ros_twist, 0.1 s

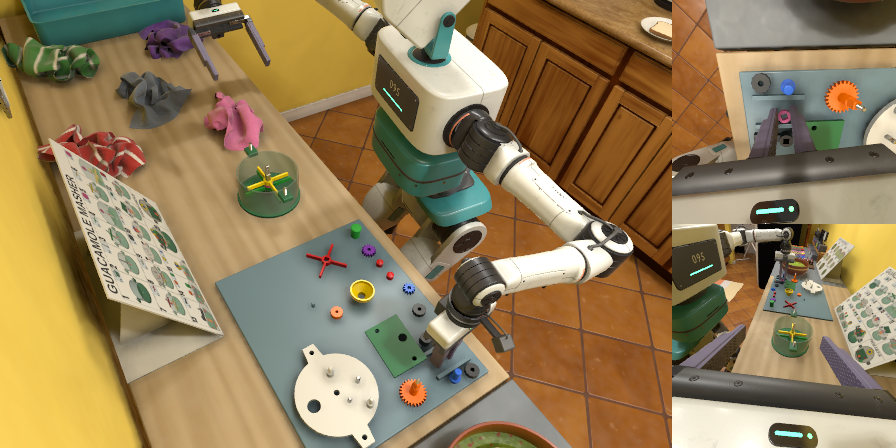R 464 -215 242, -16 89 -43, 98 17 0, 128. L 294 557 24, 0 0 -100, 96 28 0, 20. Base. Camera 696 851 893, -29 -59 -75, -92 39 6

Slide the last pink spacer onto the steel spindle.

right_twist: {linear: {x: 0.000, y: 0.000, z: 0.000}, angular: {x: 0.00, y: 0.00, z: 0.00}}
right_gripper: {position: 0.128}
left_twist: {linear: {x: 0.001, y: -0.005, z: 0.095}, angular: {x: 0.00, y: 0.00, z: 0.00}}
left_gripper: {position: 0.000}
cmd_vel: {linear: {x: 0.000, y: 0.000}, angular: {z: 0.00}}
